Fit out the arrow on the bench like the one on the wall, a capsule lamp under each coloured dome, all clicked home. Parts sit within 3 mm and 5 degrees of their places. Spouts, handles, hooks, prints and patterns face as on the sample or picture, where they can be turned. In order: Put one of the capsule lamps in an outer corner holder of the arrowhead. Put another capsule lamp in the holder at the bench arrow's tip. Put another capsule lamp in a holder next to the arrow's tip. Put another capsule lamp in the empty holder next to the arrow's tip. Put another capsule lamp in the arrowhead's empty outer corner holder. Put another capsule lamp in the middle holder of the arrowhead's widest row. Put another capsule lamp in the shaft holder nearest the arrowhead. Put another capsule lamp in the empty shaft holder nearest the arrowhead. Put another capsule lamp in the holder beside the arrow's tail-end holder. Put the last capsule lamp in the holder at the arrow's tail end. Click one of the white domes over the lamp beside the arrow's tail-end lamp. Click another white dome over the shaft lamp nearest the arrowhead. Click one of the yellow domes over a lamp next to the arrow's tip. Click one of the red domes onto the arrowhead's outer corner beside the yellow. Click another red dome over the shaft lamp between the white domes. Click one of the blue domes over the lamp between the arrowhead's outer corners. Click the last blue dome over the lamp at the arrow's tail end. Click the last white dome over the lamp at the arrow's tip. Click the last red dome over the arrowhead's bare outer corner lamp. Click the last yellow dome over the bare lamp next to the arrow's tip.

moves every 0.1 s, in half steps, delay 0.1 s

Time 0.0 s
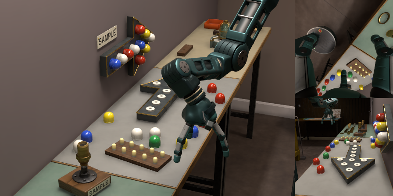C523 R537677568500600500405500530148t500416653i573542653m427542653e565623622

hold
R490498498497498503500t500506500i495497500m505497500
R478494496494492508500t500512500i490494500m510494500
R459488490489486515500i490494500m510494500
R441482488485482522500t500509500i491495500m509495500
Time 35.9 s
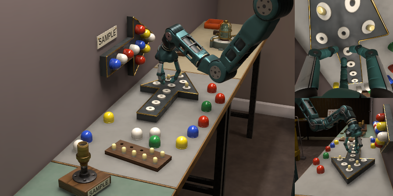C523 R518698750500600501545501411033t500475652i522513653m479512652e572666691

R488504390499488499500
R487502389499488499500
R485502390499488501500
R487502392499488501500
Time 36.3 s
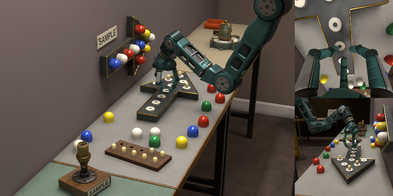C523 R516698729500600501552500415034t500475652i522513653m479512652e575670682

R488504390499488499500
R488504390499488499500
R487504392499488499500
R487502392497488500500
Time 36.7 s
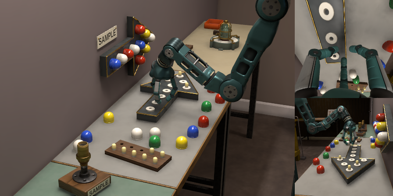C523 R512699702500600501561501420034t500475652i522513653m479512652e579673670

R488502390499488501500
R488504390500490500500
R487504392499490499500
R485504390497488500500
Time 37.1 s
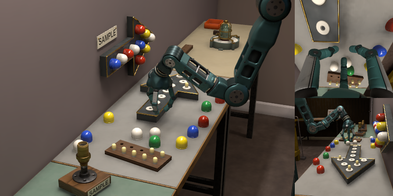C523 R510699681500600501566501425034t500475652i522513653m479512652e579674665

R485504390499488501500
R488504390500488500500
R488506390499488499500
R487506392497488500500
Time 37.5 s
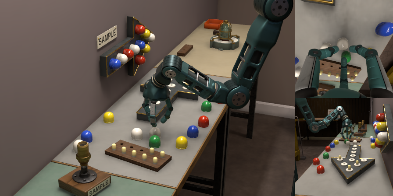C523 R507700654500600501573501432034t500475652i522513653m479512652e576672655

R488506393497488500500
R489508403500490500500
R490510416500490500500
R492510437
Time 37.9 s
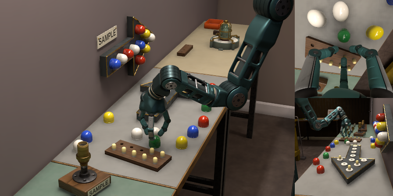C523 R504702632500600501579501438034t500475652i522513653m479512652e572669647

R495510459497496500500
R498508480
R500504494499498501500
R500502500
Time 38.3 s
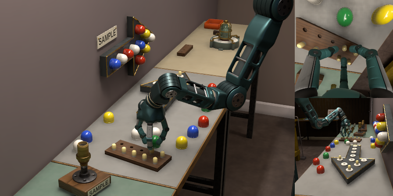C523 R503704624500600500580500441034t500475652i522513653m479512652e571668645

hold
hold
R500516503t500504500i495497500m504498500
R500530503
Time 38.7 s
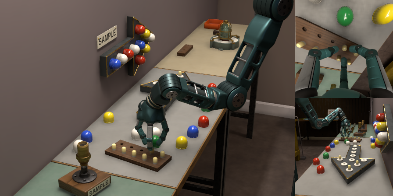C523 R503704624500600500581500441034t500475652i522513653m479512652e571668645

R501528501t500504500i495497500m504498500
R501518501t500504500i495497499m504498500
R500510500t500504500i495497499m504498500
Rt500504500i495497500m504498500
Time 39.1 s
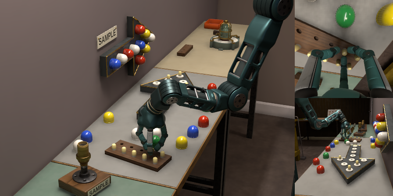C523 R503710624500600500581500441020t500481652i515509652m484509652e573669646

Rt500504500i496498500m504498500
Rt500504500i496498500m504498500
Rt500504500i500500499m504497500
R500498500t500504500i501500500m501500500
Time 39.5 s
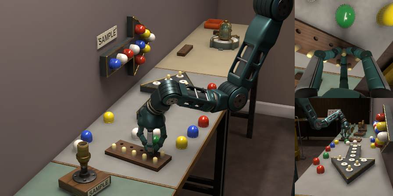C523 R503710624500600500581500441013t500485652i513507653m487508653e573669646

R500490500t500505497i491495495m508495495
R500478503t500516490i476486484m522487484
R502466511500502500500t500522486i469482477m530483477
R505460527500506500500i471483478m528484479
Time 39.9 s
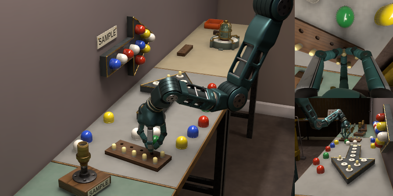C523 R503707625500600500581500441009t500488651i511506652m488507652e572669645

R512460553500510500500
R518464578501512499500i472484479
R521472596501512499500t500522486i470483477m529483477
R523478605500512500500t500525484i467481473m532482473
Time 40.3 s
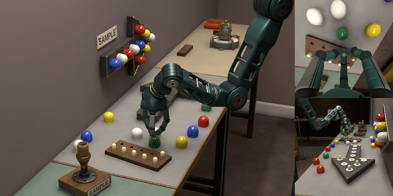C523 R507698641500600500575500434009t500488651i511506652m489507652e574671651

R525482606500514500500t500527481i464480468m535480468
R525486606501514499500t500528480i463479466m537479466
R525490606501514499500
R523492608501514499500m537479467
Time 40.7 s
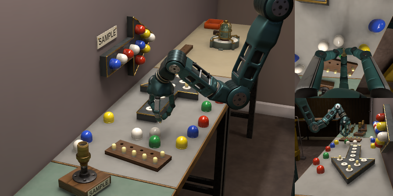C523 R512695664500600500568500427008t500488651i511506651m489507651e579673660

R523494608501514499500
R525494606500514500500
R525496606501514501500
R523496608503514500500
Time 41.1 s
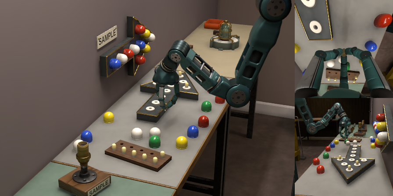C523 R518693687500600499560500420008t500488651i511506651m489506651e582674667

R525498606501512499500
R523500608501512499500
R523500608501514499500
R525500606501514501500
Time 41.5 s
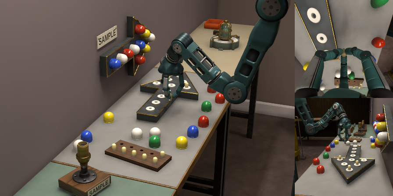C523 R523693711500600499552499414008t500488651i511506651m489506651e581674674

R525502606501514501500
R525502606503514500500
R525502606501514499500
R522502606501514499500t500528481i463479466m537480467
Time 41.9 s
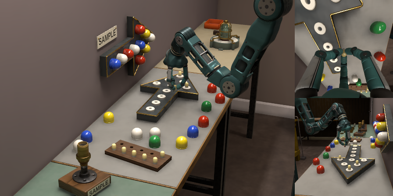C523 R528694731500600500544500410008t500488651i511506651m489506651e580672681

R523504608503514500500
R525506606501514501500i463479466m537480466
R525506606501514501500i463479466m537480466
R522508603503512500500i463480466m537480467
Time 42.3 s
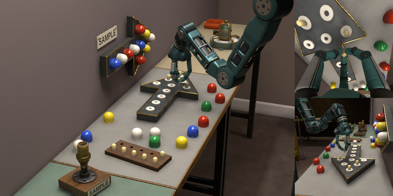C523 R533695754500600499534499406008t500488651i511506651m489506651e578668692

R520510595501512499500i463480466m537480467
R518510580500510500500i463480466m537480467
R513510560501508501500i463480466m537480466
R509510540503506500500i463480466m537480466
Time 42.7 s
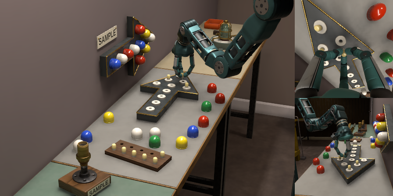C523 R538697775500600499526499403008t500488651i511506651m489506651e577661706

R504508520i463480466m537480466
R501506504i463480466m537480466
Ri463480466m537481466
Ri463480466m537481466
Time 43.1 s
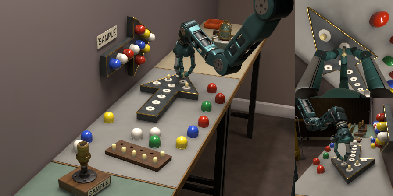C523 R539699777500600500524500403008t500488651i511506651m489506651e577660707

Ri463480466m537481466
Ri463480466m537481466
Ri463480466m537481466
R501506499i463480466m537481466
R502514496i463480466m537481466
R502518496t500527481i463480465m537481466
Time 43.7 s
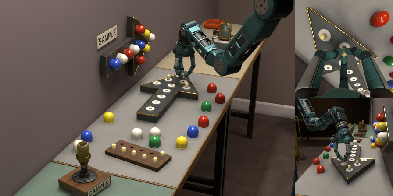C523 R539700777500600500524500403008t500488651i511506651m489506651e577661706

R500518500i463480465m537481466
R500518500i463480466m537481467
R501520499i463480466m537481466
R500524497i463480466m537481466
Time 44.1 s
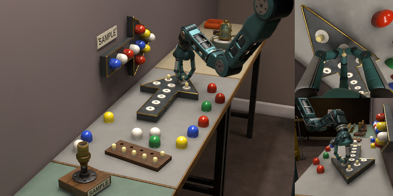C523 R539703777500600500524500403008t500488651i511506651m489506651e578661706

R502532493i462480466m537481467
R502540493
R503546492
R503546492
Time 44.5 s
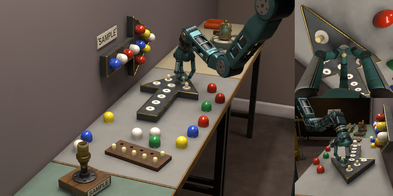C523 R539704777499600502524503403008t500488650i511506651m489506651e578662705

hold
hold
R500528494t500515492i479488487m520488487
R500512497t500500501i499500500m501500500
R499504499t500499500i501500500m499500500
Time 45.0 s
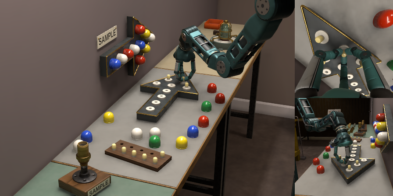C523 R539704777499600502524502403008t500488650i511506651m489506651e578662705

R499498499t500499500
R500488497t500498499i501500499m499500499
R498476494t500498499i501501499m499501499
R490468480t500491500i509505500m492505500
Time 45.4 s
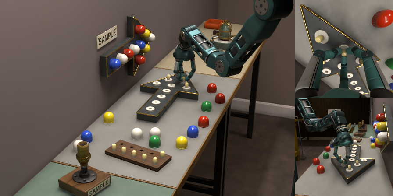C523 R539703777500600500524500403014t500485651i513507652m487508651e578662706

R481470461500498500500t500490501i509505501m492505501
R471478437500494500500t500492502m493504502
R461484417500494500500t500497501
R456490405500494500500
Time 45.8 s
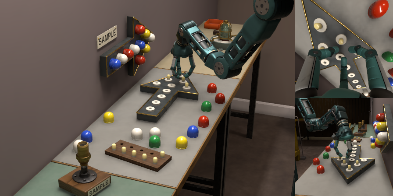C523 R535697769500600500526500404031t500475652i521512652m480512651e576663702

R454494399499494499500
R454498399497492500500
R454498399499492501500
R454500399500494500500
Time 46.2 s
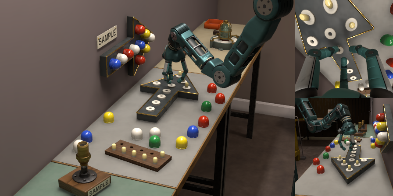C523 R524695745500600500532500405033t500475652i522513652m479512652e574668688

R454502399499494499500
R452502401497492500500
R452502401499492501500
R452502401500494500500
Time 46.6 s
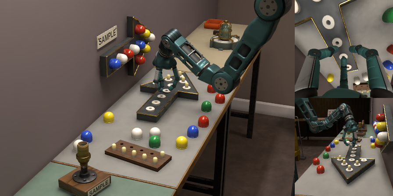C523 R513695723500600500537500407033t500475652i522513652m479512652e571669679

R454504399499494499500
R454504399497494500500
R452506401499494501500
R452506401500492500500
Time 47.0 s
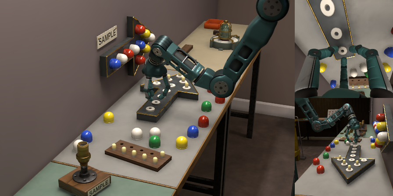C523 R504696704500600500540500408033t500475652i522513652m479512652e568669673

R452504401500492500500
R454506399499494501500
R454506399499494501500
R455508401500492500500
